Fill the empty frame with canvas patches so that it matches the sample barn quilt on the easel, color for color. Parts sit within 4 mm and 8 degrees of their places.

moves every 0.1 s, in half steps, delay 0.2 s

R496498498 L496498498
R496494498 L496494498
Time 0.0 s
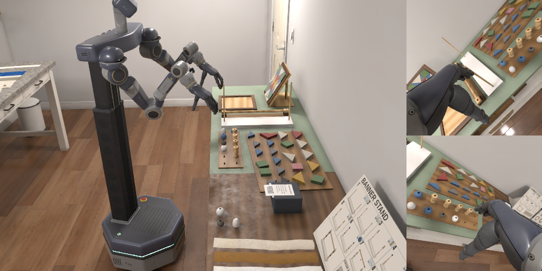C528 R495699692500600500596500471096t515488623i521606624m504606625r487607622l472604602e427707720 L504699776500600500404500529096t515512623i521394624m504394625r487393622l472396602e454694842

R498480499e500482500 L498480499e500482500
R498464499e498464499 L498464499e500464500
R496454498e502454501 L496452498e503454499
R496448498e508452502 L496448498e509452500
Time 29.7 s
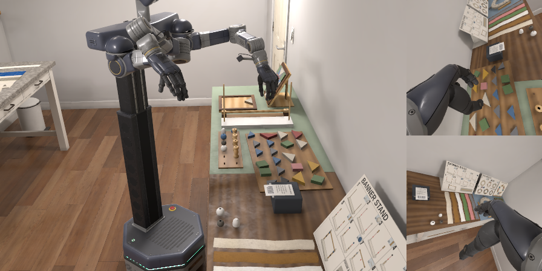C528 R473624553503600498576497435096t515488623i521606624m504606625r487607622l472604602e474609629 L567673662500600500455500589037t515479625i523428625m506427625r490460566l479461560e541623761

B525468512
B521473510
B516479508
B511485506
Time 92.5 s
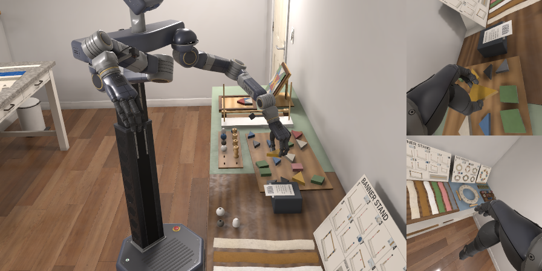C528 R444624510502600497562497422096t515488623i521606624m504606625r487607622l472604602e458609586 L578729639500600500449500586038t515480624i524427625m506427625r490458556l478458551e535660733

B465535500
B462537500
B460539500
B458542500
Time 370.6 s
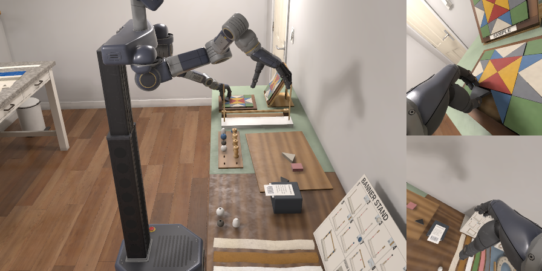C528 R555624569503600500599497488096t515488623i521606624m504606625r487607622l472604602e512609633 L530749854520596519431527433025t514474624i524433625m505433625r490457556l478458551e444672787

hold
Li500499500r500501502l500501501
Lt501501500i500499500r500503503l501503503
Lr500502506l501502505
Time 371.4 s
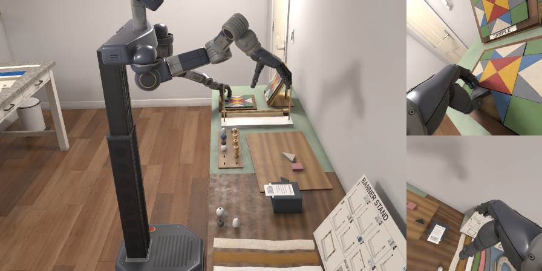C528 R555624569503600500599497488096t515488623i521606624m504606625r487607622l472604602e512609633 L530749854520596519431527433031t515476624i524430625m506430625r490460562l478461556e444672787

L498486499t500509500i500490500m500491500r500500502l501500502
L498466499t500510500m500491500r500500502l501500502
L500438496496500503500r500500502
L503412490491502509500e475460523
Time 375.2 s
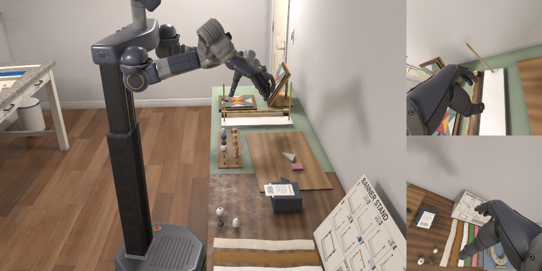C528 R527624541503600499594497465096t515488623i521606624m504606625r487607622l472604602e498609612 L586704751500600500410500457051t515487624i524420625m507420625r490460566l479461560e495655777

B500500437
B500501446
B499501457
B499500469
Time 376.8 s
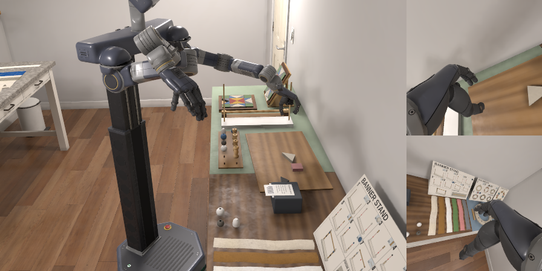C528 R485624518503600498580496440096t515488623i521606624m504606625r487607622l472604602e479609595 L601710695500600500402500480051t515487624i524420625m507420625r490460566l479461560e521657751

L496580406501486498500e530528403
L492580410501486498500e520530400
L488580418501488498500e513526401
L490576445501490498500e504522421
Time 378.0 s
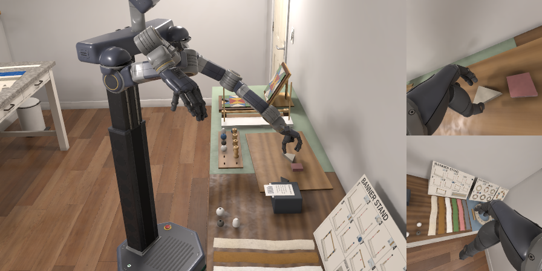C528 R485624517503600498580497440096t515488623i521606624m504606625r487607622l472604602e479609595 L599745664500600500407500463051t515487624i524420625m507420625r490460566l479461560e529670715

L500524500500502500500
L497520501
L497514501
L497506501
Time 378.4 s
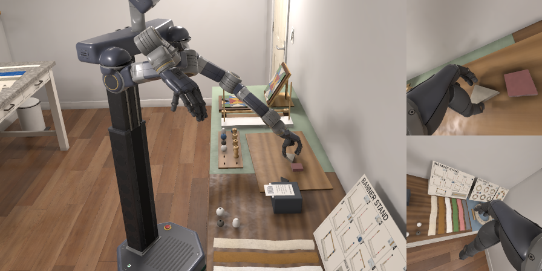C528 R485624517503600498580497440096t515488623i521606624m504606625r487607622l472604602e479609595 L600750663500600500407500464051t515487624i524420625m507420625r490460566l479461560e528671712

L497500501
L497500501
hold
L497498501
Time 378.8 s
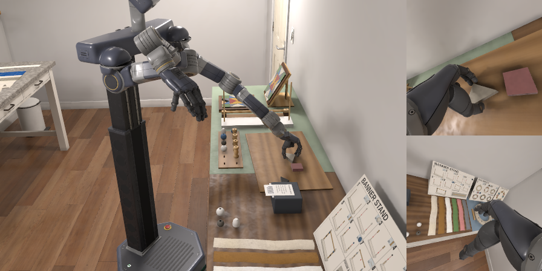C528 R485624517503600498580497440096t515488623i521606624m504606625r487607622l472604602e479609595 L600751663500600500407500464051t515487624i524420625m507420625r490460566l479461560e527672712

hold
hold
hold
L496496503
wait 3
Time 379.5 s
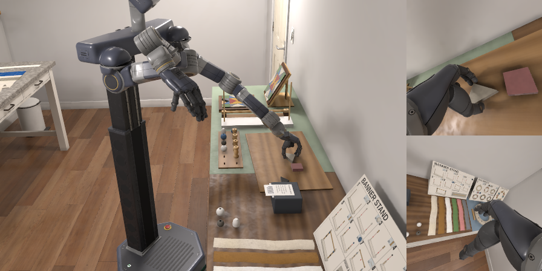C528 R485624517503600498580497440096t515488623i521606624m504606625r487607622l472604602e479609595 L599751663500600500407500464051t515487624i524420625m507420625r490460566l479461560e527672712

Lt500495500i500505500m500505500
hold
Lt500495500i500505500m500505500
Lt500496500i500505500m500505500
Lt500496500i500505500m500505500
Lt501500500i499500500m500501500
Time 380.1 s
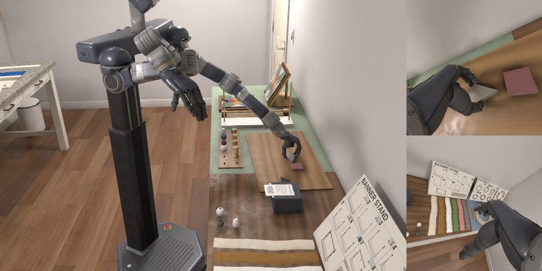C528 R485624517503600498580497440096t515488623i521606624m504606625r487607622l472604602e479609595 L599751663500600500407500464042t515482624i524425625m507426625r490460566l479461560e527672712

Lt501495499i499501499m500501499l500500499
Lt501490498i499503499m500503498r500500497l500500497
Lt500488498i500505499m500505498l501500497
Lr500500497
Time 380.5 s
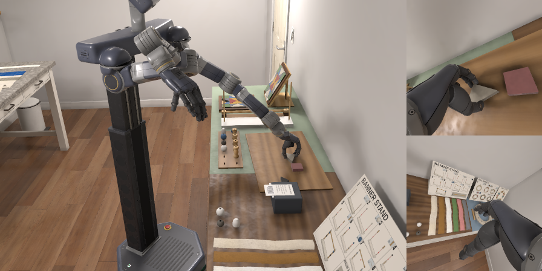C528 R485624517503600498580497440096t515488623i521606624m504606625r487607622l472604602e479609595 L599751663500600500407500464040t515482624i523426625m507427625r490460566l479461559e527672712

Li500506499m500506499r500500497l501499497
hold
Lr500500497
Lr500499497l500500498
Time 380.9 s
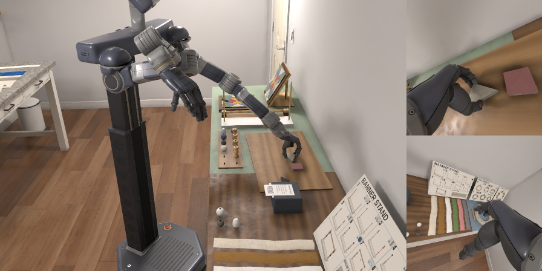C528 R485624517503600498580497440096t515488623i521606624m504606625r487607622l472604602e479609595 L599751663500600500407500464038t515480624i524427625m507428625r490460561l479460555e527672712

hold
L497488501r500499497l500499498
L497470501
L497442501e511478517
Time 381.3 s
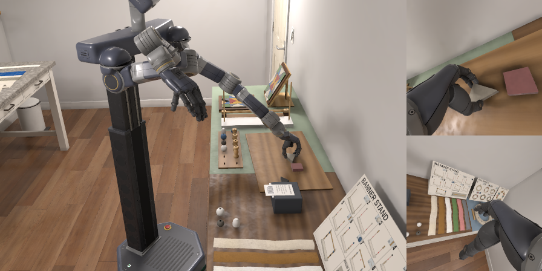C528 R485624517503600498580497440096t515488623i521606624m504606625r487607622l472604602e479609595 L599751663500600500407500464038t515480624i525427625m507428625r490459558l479460553e527672713

L496414500r499499499l500499499e516470526
L480396499e514470534
L454388494e510472537
L432390492500498500500r500498499e506476532
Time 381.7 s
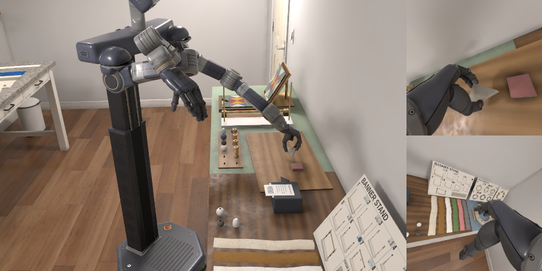C528 R485624517503600498580497440096t515488623i521606624m504606625r487607622l472604602e479609595 L599736663500600500407500464038t515480624i525427625m507428625r490458557l478459551e530666720

L418396489e505480525
L421410489e507482513
L433432490e508484502
L456456493
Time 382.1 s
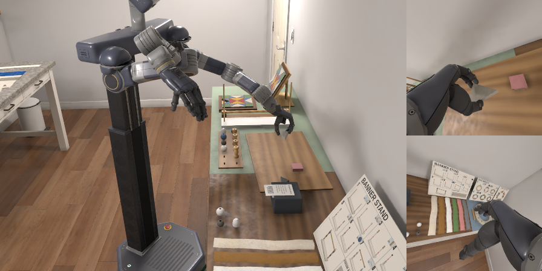C528 R485624517503600498580497440096t515488623i521606624m504606625r487607622l472604602e479609595 L584713661501600499407501463038t515480624i525427625m507428625r490457556l478458551e531662727

L481482497
L496496500501500503500
hold
hold
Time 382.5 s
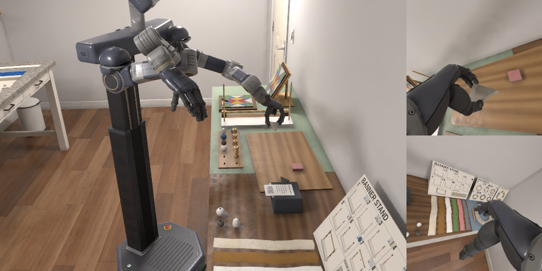C528 R485624517503600498580497440096t515488623i521606624m504606625r487607622l472604602e479609595 L576705660501600500407500463038t515480624i525427625m507428625r490457556l478458551e531660727

B499501500
B497504500
L497498501 B495509500
B492515499
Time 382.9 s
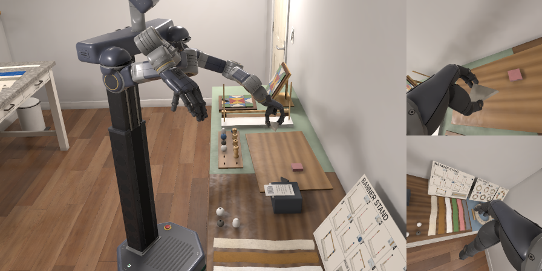C528 R485624517503600498580497440096t515488623i521606624m504606625r487607622l472604602e479609596 L576705661500600500407500463038t515480624i525427625m507428625r490457556l478458551e531660728

B489520499
B486524499
B484528500
B482533499
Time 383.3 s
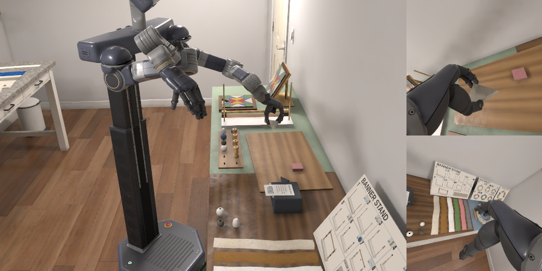C528 R485624525503600498580497440096t515488623i521606624m504606625r487607622l472604602e479609605 L577705668500600500407500463038t515480624i525427625m507428625r490457556l478458551e532660737

B479537499
Lt501489499i498506500 B477541499
B475544499
B473548499
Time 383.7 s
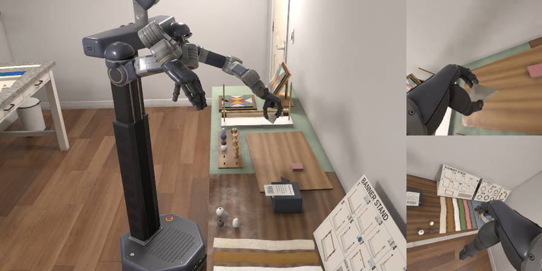C528 R485624543503600498580497440096t515488623i521606624m504606625r487607622l472604602e480609624 L577705685500600500407500463038t515480624i524427625m507428625r490457556l478458551e533660755

B471551499
B470554498
B469556498
B467558499
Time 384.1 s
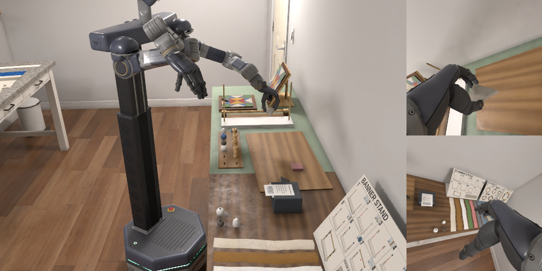C528 R486624568503600498580497440096t515488623i521606624m504606625r487607622l472604602e481609649 L578705710500600500407500464038t515480625i524427626m506428625r490457556l478458551e534660781

B466559499
B466561498
B465562498
B465563498
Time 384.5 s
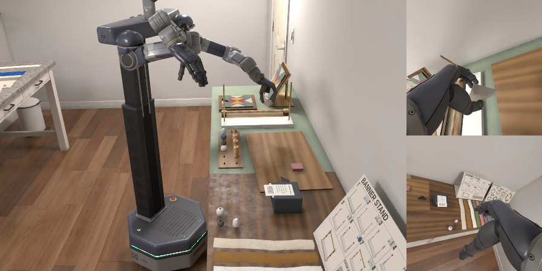C528 R486624598503600498579497439096t515488623i521606624m504606625r487607622l472604602e482609680 L580705740500600500407500464038t515480625i524427626m506428625r490457556l478458551e536660811

B465563498
B465562498
B465561499
B465561499
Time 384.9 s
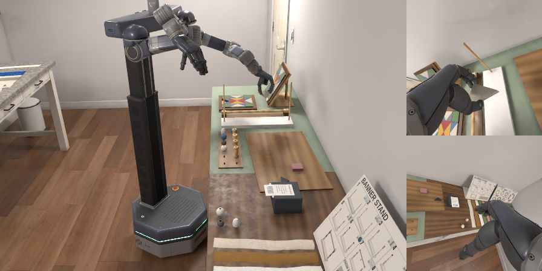C528 R487624630503600498579497439096t515488623i521606624m504606625r487607622l472604602e483609711 L581705771500600500406500465038t515480625i524427626m506428625r490457556l478458551e538660842

B466560498
B468558498
B469555499
B470553499
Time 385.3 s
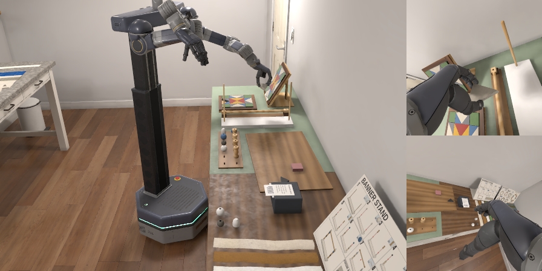C528 R488624657503600498579497439096t515488623i521606624m504606625r487607622l472604602e484609735 L582705798500600500406500465038t515480625i524427626m506428625r490457556l478458551e539660865

B471550499
B473547498
B476544499
B478540499
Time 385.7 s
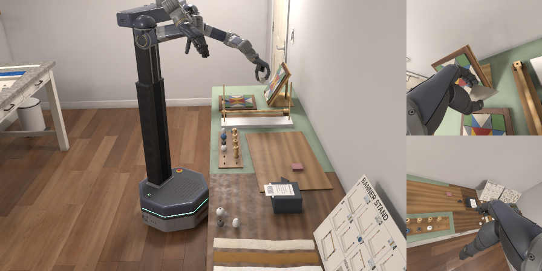C528 R489624688503600498579497438096t515488623i521606624m504606625r487607622l472604602e485610768 L584705828500600500406500466038t515480625i524427626m506428625r490457556l478458551e541660898

B479536499
B482532499
B485528499
B487523499
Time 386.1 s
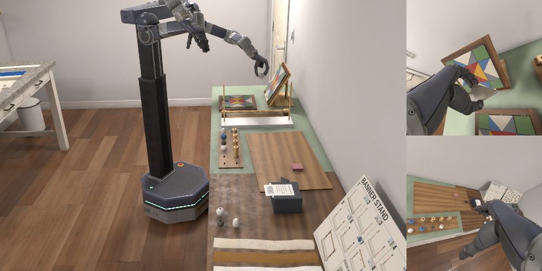C528 R490624705503600498578497438096t515488623i521606624m504606625r487607622l472604602e486610783 L585705845500600500406500466038t515480625i524427626m506428625r490457556l478458551e542660913

B489518500
B492514500
B495509500
L496498498
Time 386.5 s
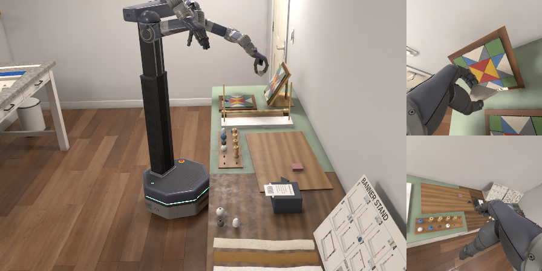C528 R490624718503600498578497438096t515488623i521606624m504606625r487607622l472604602e487610796 L586705858500600500406500466038t515480625i524427626m506428625r490457556l478458551e543660926

Li499506498m500504499
hold
hold
hold
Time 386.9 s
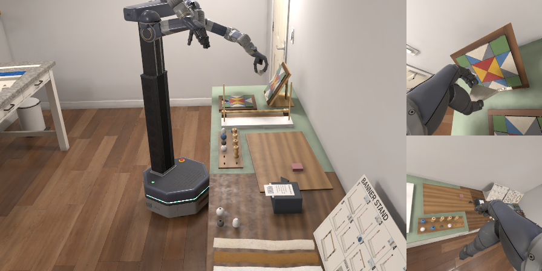C528 R490624720503600498578497438096t515488623i521606624m504606625r487607622l472604602e487610797 L586705860500600500406500466038t515480625i524427625m506428625r490457556l478458551e543660927

hold
hold
hold
hold
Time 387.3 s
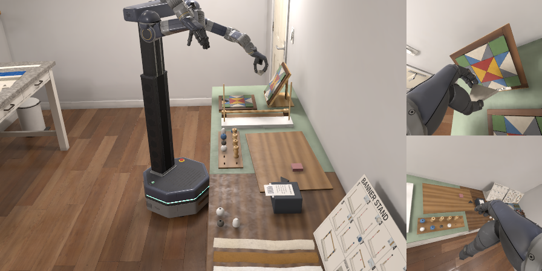C528 R490624720503600498578497438096t515488623i521606624m504606625r487607622l472604602e487609797 L586705859500600500406500466038t515480625i524427625m506428625r490457556l478458551e543660927

L467514494
L434530489
L409542485500504500500
L392550478500510500500e480538490
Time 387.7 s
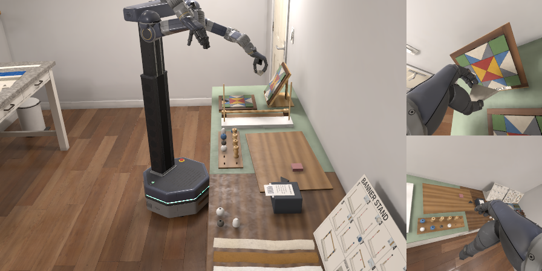C528 R490624719503600498578497438096t515488623i521606624m504606625r487607622l472604602e487609797 L581708859500600500406500466038t515480625i524427625m506428625r490457556l478458551e542664927

L385556475500516500500e481536488
L386556473500522500500e480534487
L386556473500526500500e480534483
L386558473500526500500t500489497e481532477
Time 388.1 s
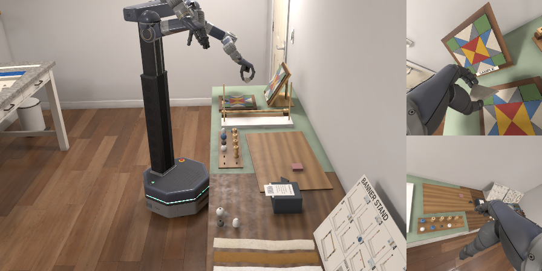C528 R490624720503600498578497438096t515488623i521606624m504606625r487607622l472604602e487609797 L558719854500600500403500475038t515480625i524427625m506428625r490457556l478458551e537672925

L389560475499526502500e479532471
L397562477499524502500e477530470
L429564486500518500500e481524479
L465560493500512500500e487514491
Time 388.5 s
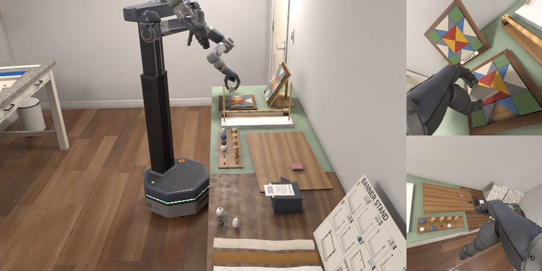C528 R490624719503600498578497438096t515488623i521606624m504606625r487607622l472604602e487610797 L536731849500600500400500493038t515480624i524427625m506428625r490457556l478458551e533678921

L489536499
hold
L499500502
hold
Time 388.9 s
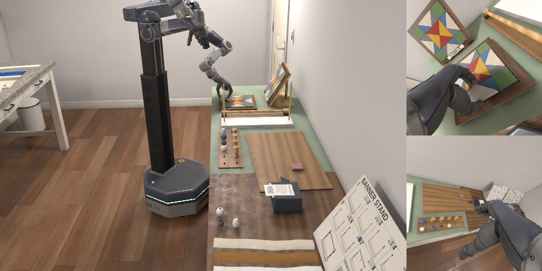C528 R490624719503600498578497438096t515488623i521606624m504606625r487607622l472604602e487609797 L526743846500600500400500503038t514480624i524427625m506428625r490457556l478458551e530681918

R496498503 L499500502500502500500
L499508502
L498516504
L498518504
